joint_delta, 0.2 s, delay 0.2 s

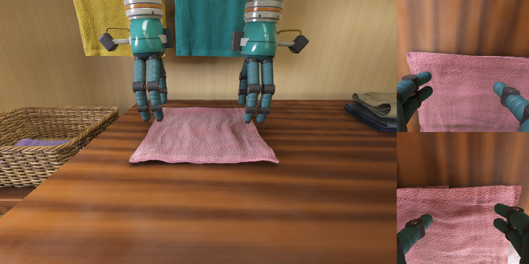R joints 100 49 -65 90 -95 91 62, 554 -100 852, 3 4 -100, -100 0 -3, 87, tips 0 -52 145, 12 52 147, -12 52 146. L joints 113 50 -83 89 -85 79 63, 552 82 856, 3 -5 -100, 100 -1 3, 88, tips 0 53 146, 12 -52 146, -12 -51 147. Torso joints 395. Base. Head 0 24. Camera 190 0 955, 91 0 -41, 0 -100 0

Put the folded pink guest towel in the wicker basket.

R523443482389495515449500t500500500i500500500m500500500 L504439492389507527450501t500500500i500500500m500499500 B500500500
